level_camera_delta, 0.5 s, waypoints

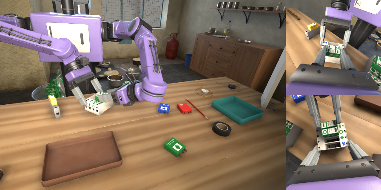R -185 343 591, 51 82 -26, -46 0 -89, 89. L -120 314 557, -82 40 41, 46 1 89, 44. Camera 382, 3 47 88, 100 -7 0

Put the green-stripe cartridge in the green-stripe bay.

R500500500500500500489 L500517500500500499486
